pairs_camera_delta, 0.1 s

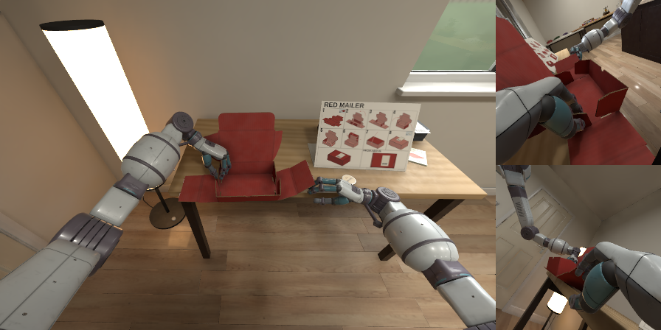R 270 122 767, -84 23 49, -49 -71 -51, 46, tips 21 24 153, 30 91 155, 6 91 155. L -121 41 810, 9 84 53, -100 8 4, 0, tips 23 -48 152, 31 -65 154, 6 -66 154. Base. Head 0 43. Camera 1411, 0 -73 -68

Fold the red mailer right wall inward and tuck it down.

R: position x=-23 y=-32 z=-20 rotation rx=+0.0 ry=-2.2 rz=-3.5 grip=+1 index index_x=+0 index_y=-1 index_z=+1 middle middle_x=+0 middle_y=+0 middle_z=+0 | L: position x=+0 y=+6 z=+5 rotation rx=-1.0 ry=-0.3 rz=+0.5 thumb thumb_x=+2 thumb_y=-22 thumb_z=-9 index index_x=-2 index_y=+14 index_z=-7 middle middle_x=+1 middle_y=+10 middle_z=-4 | base forward=+0 left=+0 turn_left=+0.0 | head pan=+0.0 tilt=+0.1
